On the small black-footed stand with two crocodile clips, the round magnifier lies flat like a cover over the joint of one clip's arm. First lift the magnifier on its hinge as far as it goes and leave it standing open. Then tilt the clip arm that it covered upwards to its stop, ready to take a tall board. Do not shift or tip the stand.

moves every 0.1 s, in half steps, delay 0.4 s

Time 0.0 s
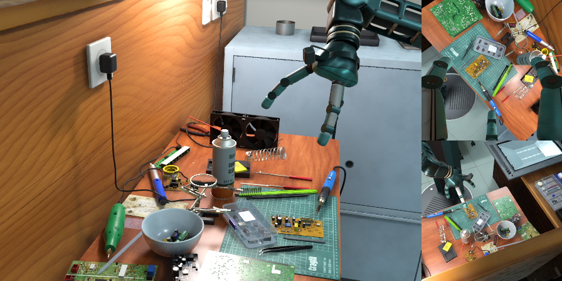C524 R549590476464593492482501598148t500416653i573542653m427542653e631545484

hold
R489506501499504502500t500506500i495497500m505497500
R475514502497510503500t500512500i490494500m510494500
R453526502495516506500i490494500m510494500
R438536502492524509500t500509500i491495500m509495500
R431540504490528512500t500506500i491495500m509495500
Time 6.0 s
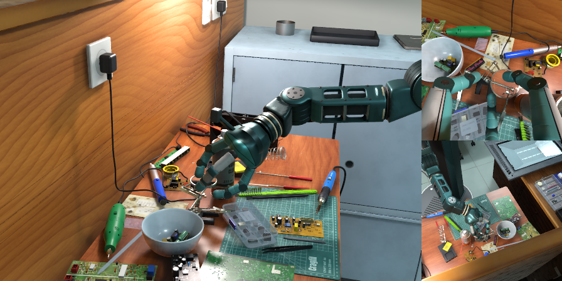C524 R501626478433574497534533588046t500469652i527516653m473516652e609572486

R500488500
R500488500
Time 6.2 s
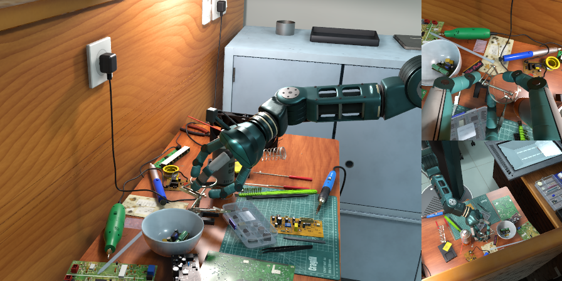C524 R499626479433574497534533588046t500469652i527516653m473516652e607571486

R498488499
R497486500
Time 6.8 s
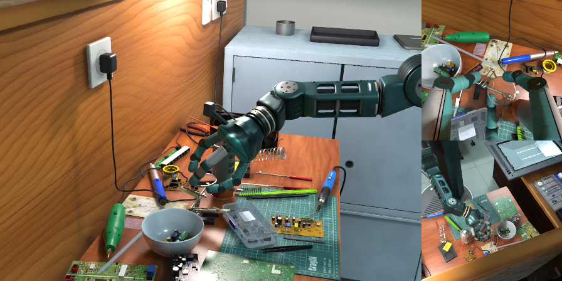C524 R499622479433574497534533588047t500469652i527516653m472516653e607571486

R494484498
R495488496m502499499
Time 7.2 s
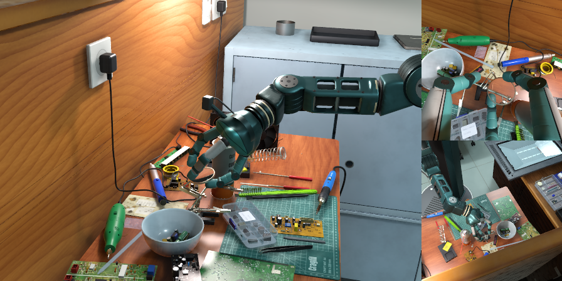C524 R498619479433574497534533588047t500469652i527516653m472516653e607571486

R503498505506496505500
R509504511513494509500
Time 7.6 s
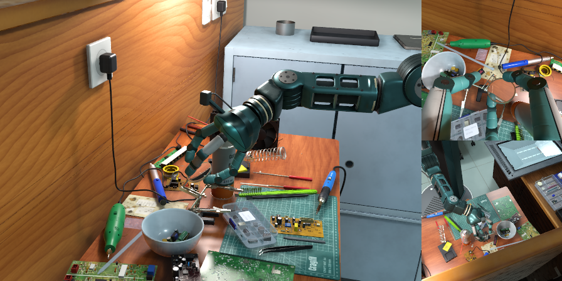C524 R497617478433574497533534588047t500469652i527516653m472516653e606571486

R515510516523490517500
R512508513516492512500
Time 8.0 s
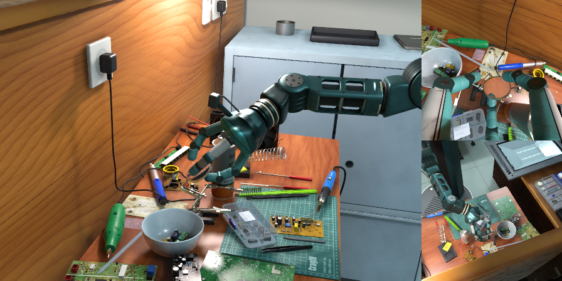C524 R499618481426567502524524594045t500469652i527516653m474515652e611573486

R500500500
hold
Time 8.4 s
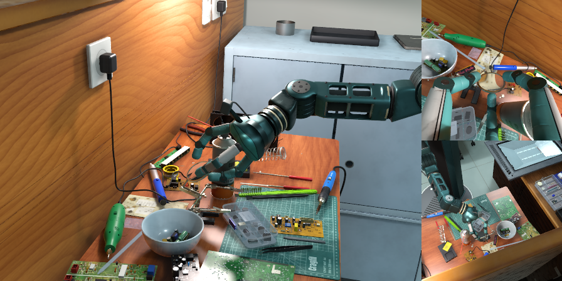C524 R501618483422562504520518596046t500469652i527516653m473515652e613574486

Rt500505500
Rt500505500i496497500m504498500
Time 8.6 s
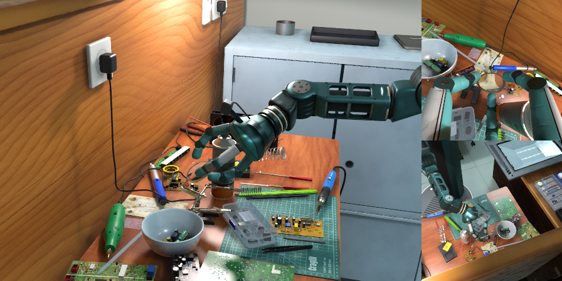C524 R501619483422562504519517597046t500469652i527516653m473515652e614574486

Rt500505500i496497500m504498500
Rt500505500i496497500m504498500
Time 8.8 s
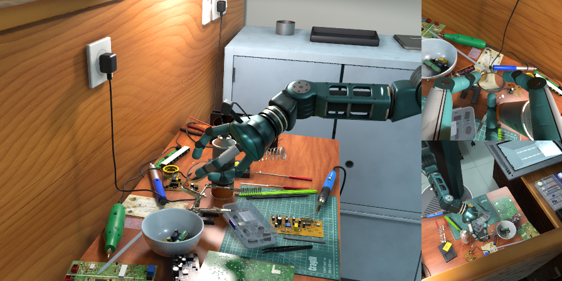C524 R501619483422562504519517597042t500471652i526515653m475515652e614574486

Rt500505500i496497500m504498500
Rt500505500i495497500m504498500
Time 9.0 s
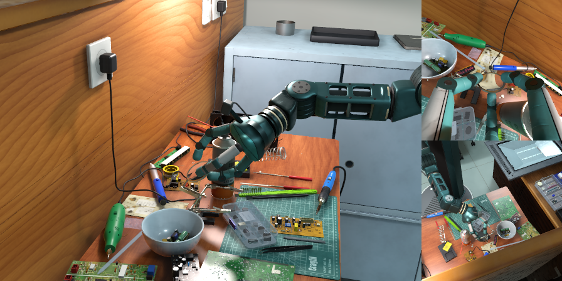C524 R501619483422562504519517597036t500474652i523513653m477513652e614574486

Rt500505500i495497500m504498500
Rt500505500i495497500m504498500
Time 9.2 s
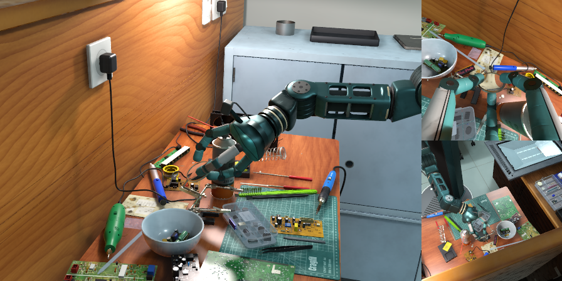C524 R501619483422562504519518597031t500477652i521512653m479512652e614574486

Rt500505500i495497500m504498500
Rt500505500i495497500m504498500
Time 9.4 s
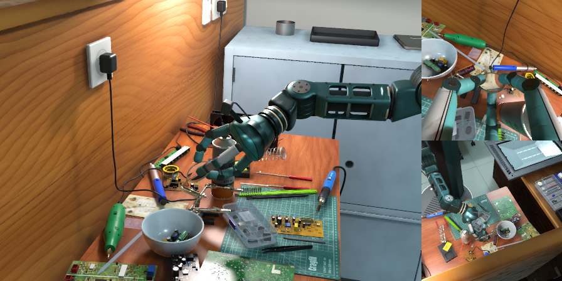C524 R501619483422562504519518597025t500480652i518511653m481511652e614574486

Rt500505500i495497500m504498500
Rt500505500i495497500m504498500
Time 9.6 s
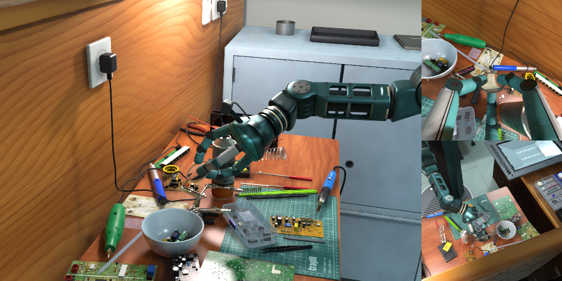C524 R501619483422562504519518597019t500483652i515509653m483510652e614574486

Rt500505500i495497500m504498500
Rt500506500i495497500m505497500
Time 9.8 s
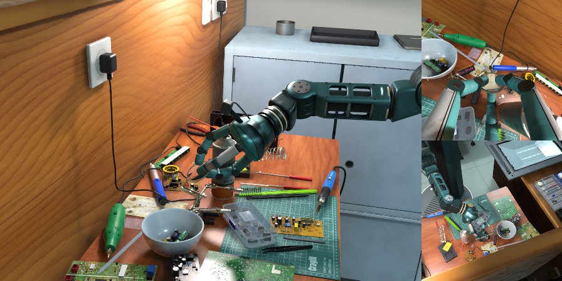C524 R501619483422562504519518597014t500486653i513507653m485508652e614574486

Rt500506499i495497499m500500499
Rt500510494i488493492m513492492
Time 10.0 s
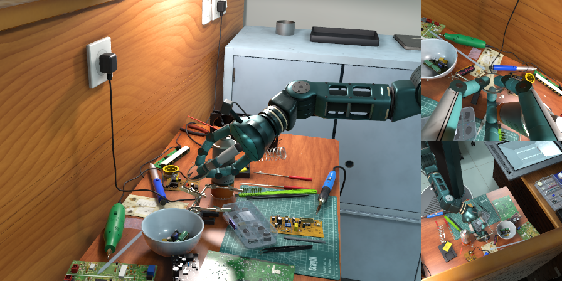C524 R501619483422562504519518597008t500489653i510506653m487507653e614574486

Rt500519486i476486480m525485481
Rt500526481i469482470m534481472
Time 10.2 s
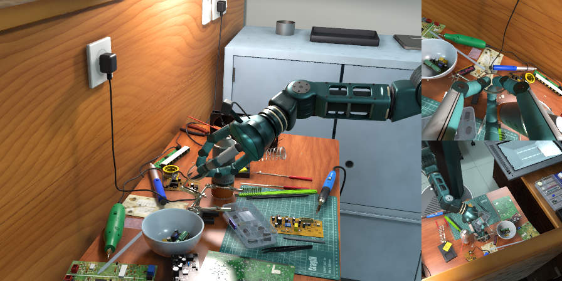C524 R501619483422562504519518597005t500490653i507504653m488507653e614574486

Rt500520487i475486479m527485480
Rt500516489i478487482m524486483
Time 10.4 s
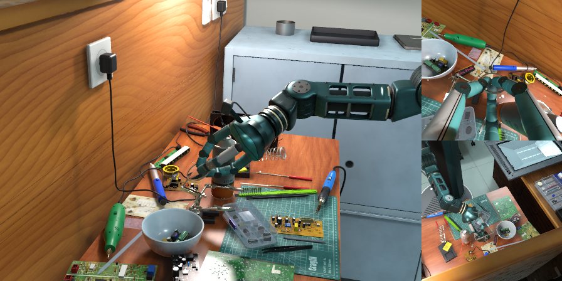C524 R501619483422562504519518597003t500492653i506504653m488507653e614574486

hold
hold
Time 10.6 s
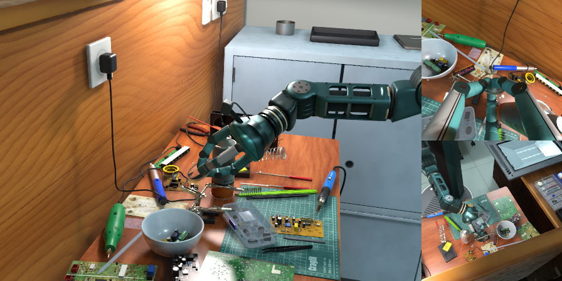C524 R501619483422562504519518597000t500494651i505503652m489506652e614574486

R500500500t500517490
R498496499502498494500
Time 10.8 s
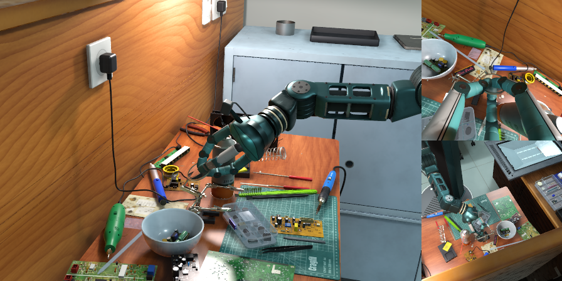C524 R501619483422562504519518597000t500493651i505503652m489506652e614574486

R494494498505498488500
R490490496506498484500
R488488495509500481500
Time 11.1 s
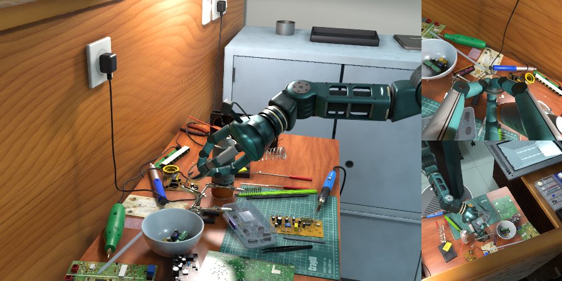C524 R501619483422562504519518597000t500493651i505503652m489506652e614574486

R488488495510500479500
R488488492508500478500
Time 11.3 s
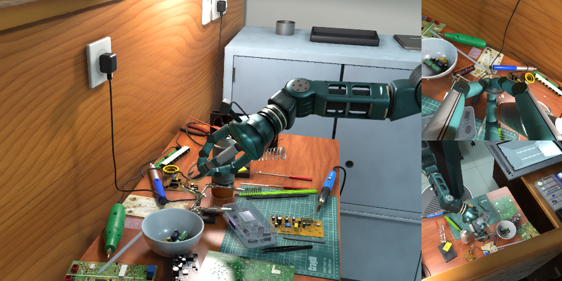C524 R500618483424565505519515597000t500493651i505503652m489506652e612574486

R488488492508500478500
R487488494510500479500
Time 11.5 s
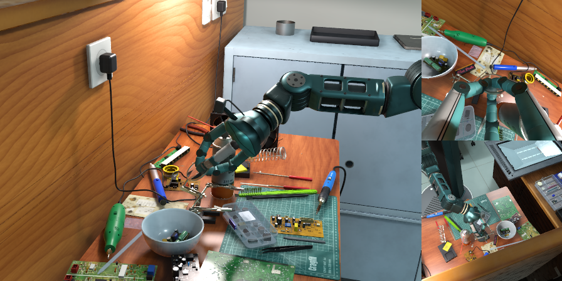C524 R499617482429570507520511597000t500493651i505503652m489506652e609572486

R487490494510500479500t500518489i477487481m525486482
R485490493510500479500t500521487i474485478m527484479
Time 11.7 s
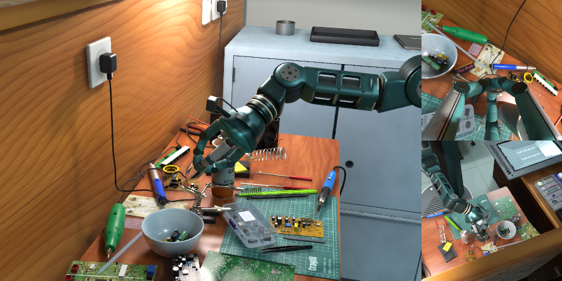C524 R498616482435575509520506598000t500493651i505503652m490506652e605570485

R485490493510500479500t500523484i472484474m530483475
R485490493508500478500t500524483i470483472m531482473
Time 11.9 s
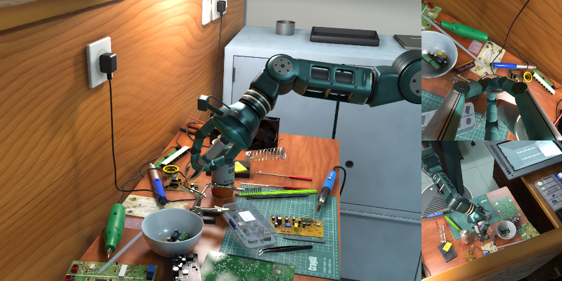C524 R497615481441580512521501598000t500493651i505503652m490506652e601567485

R487492494507500480500m531482474
R488494492507500482500
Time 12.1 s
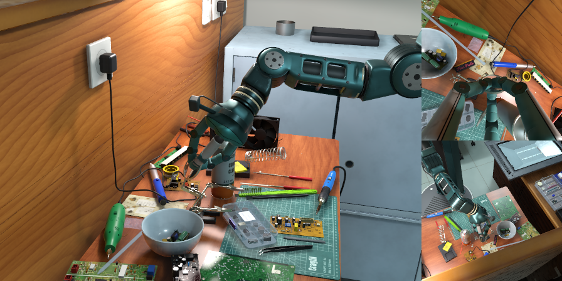C524 R496615480447584515521496598000t500493651i505503652m490506652e596564484

R492496493506500487500
R495496496505500491500
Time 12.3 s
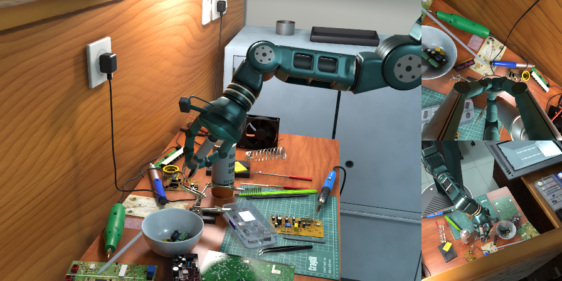C524 R494614480454587517520491598000t500494651i505503651m490506652e590559483

R498496499
R498496499
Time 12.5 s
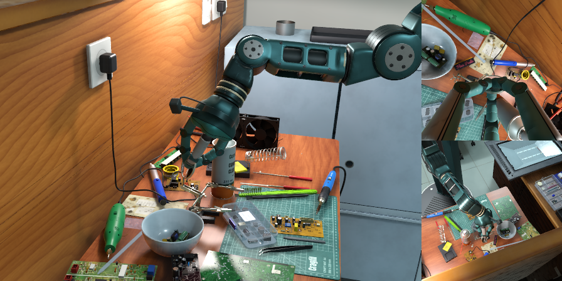C524 R493614479460589520519487597000t500494651i505503651m490506651e585554482

hold
hold
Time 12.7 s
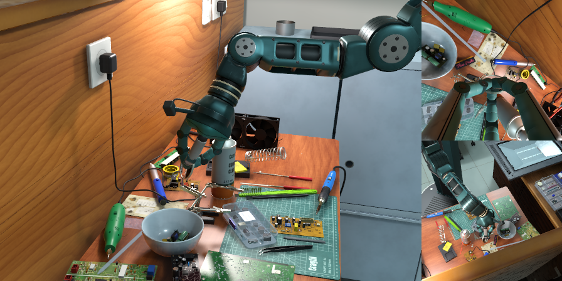C524 R493613479463590522519485597000t500494651i505503651m490506651e583551482

Rt500523484i471483474
Rt500515489i480488482m523487483
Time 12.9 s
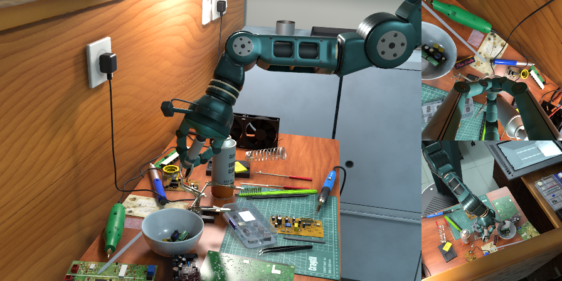C524 R492613479463590522519484597000t500494651i505503651m490506651e582551482

Rt500498497i498499495m506497495
Rt500487501i512507500m493504500
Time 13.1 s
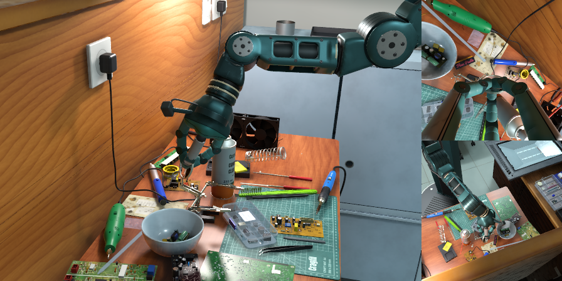C524 R492613479463590522519484597000t500494651i505503651m490506651e582551482

Rt500486502i513508502m491505501
Rt500488503i514508503m491505502
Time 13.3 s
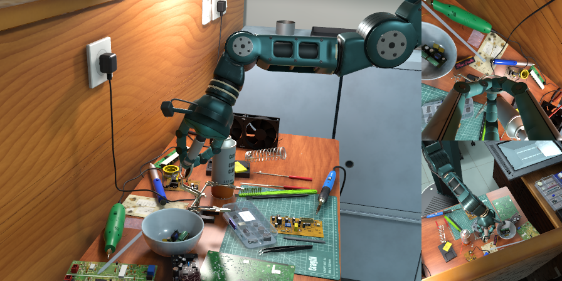C524 R492613479463590522519484597000t500494651i505503651m490506652e582551482

Ri507504502m495503501
Ri502501501m499501501
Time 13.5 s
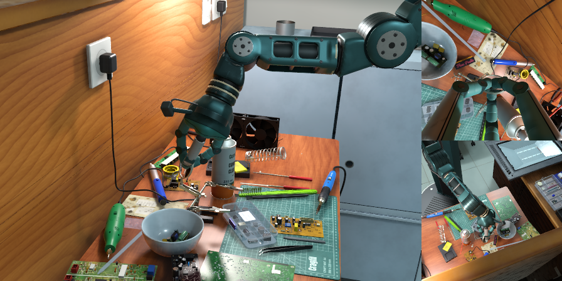C524 R492613479463590522519484597004t500490650i507504649m488507651e582551482

hold
R504492498
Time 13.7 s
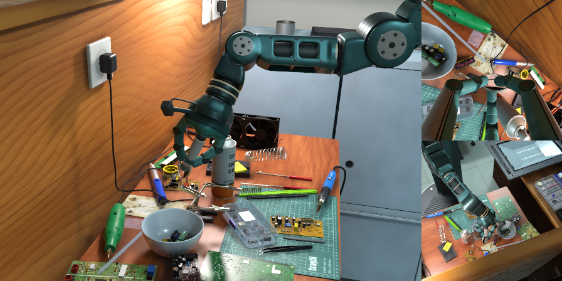C524 R492613479463590522519484597023t500480652i517510652m483510652e582550482

R510480495
R517470493502500501500
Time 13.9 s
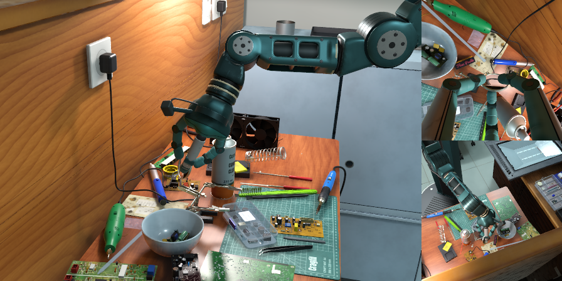C524 R492613479463590522519484597027t500478653i519511652m481511652e582550482

R526466494503500508500
R541478496508502518500
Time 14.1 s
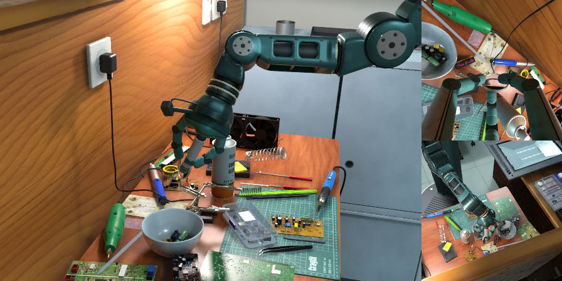C524 R493612478463591522519484597027t500478653i519511653m481511653e583551482

R551492502513502527500
R556504506514502533500
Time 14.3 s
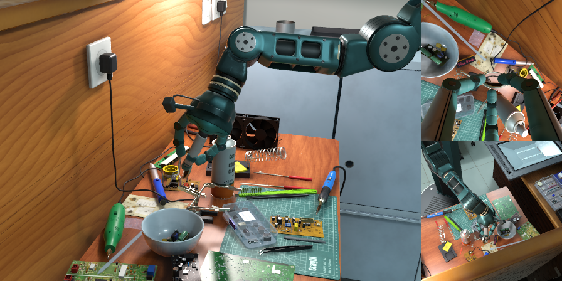C524 R494609478463590522519484597027t500478653i519511653m481511653e585553481

R554512504514502533500
R550522503514502533500
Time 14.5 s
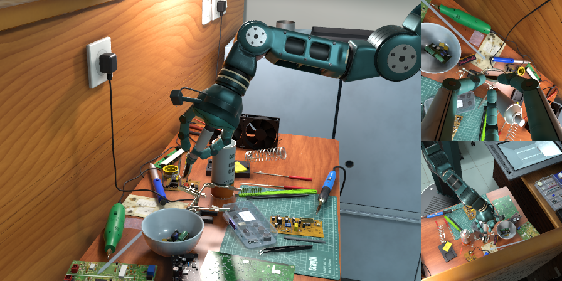C524 R498606477458587524520483596027t500478653i519511653m481511653e592560480

R546532505515502534500
R546540505515500534500
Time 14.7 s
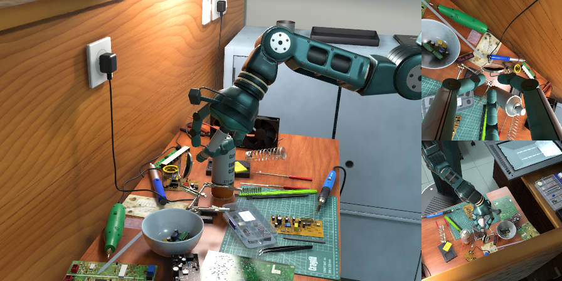C524 R504606478448580529523481595027t500478653i519511653m481511653e603569479

R544544504515500534500
R543548505515502534500
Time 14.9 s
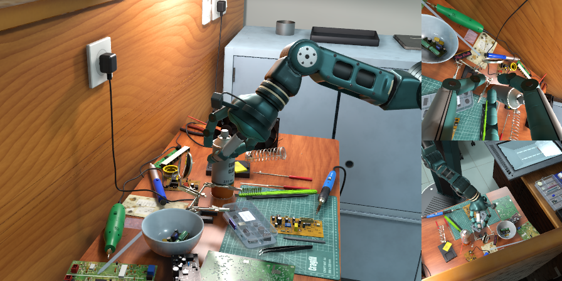C524 R509608478439572533526479594027t500478653i519511653m481511653e613574478

R543548505514502533500
R537542506512500529500
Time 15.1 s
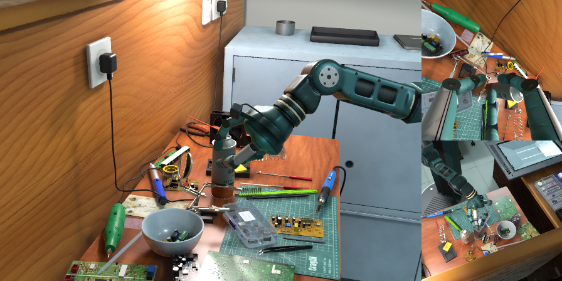C524 R513612479431562537529477593027t500478653i519511653m481511653e624578478

R529532504510500522500
R514516502
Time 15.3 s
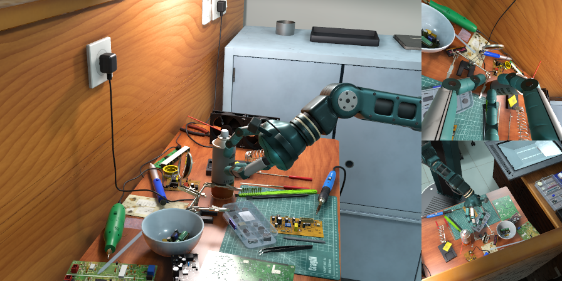C524 R518617479424550541533476591027t500478653i519511653m481511653e633581478

R506506500502500504500
hold
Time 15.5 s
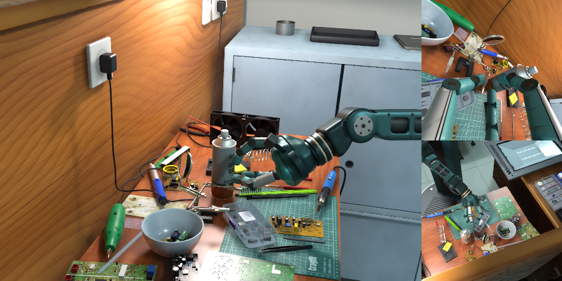C524 R522621480419540543535475590027t500478653i519511653m481511653e639582479

hold
R492506503
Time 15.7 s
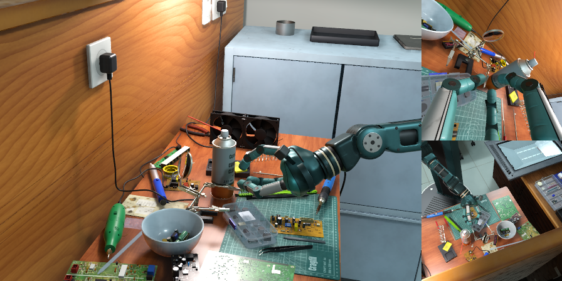C524 R524623480417535544537474589027t500478653i519511653m481511653e641582479

R482512508500498500500
R475520513500494500500
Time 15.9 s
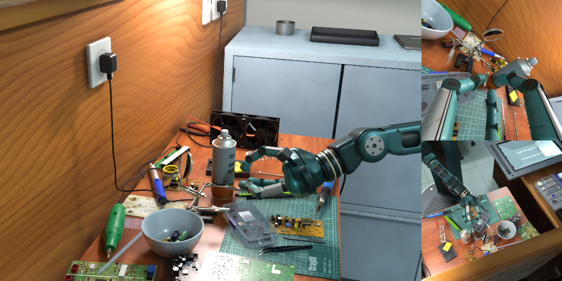C524 R524623480417534544537475589027t500478653i519511653m481511653e642582479

R473524516498494499500
R473522516500496500500
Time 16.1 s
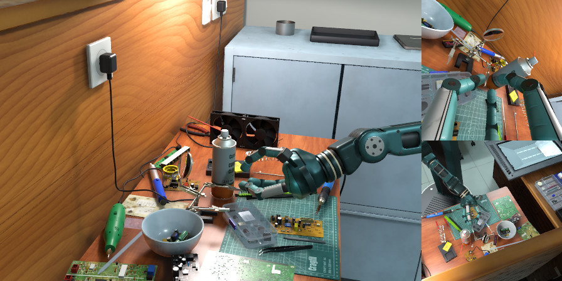C524 R523624480417534544537474589027t500478653i519511653m481511653e641582479

R473522513500496500500
R475518510
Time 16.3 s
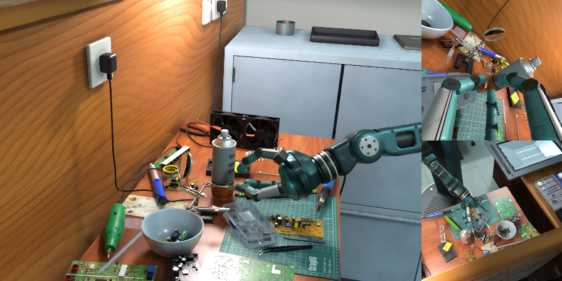C524 R521626482416534543535474590027t500478653i519511653m481511653e638581479

R477514509
R481510507
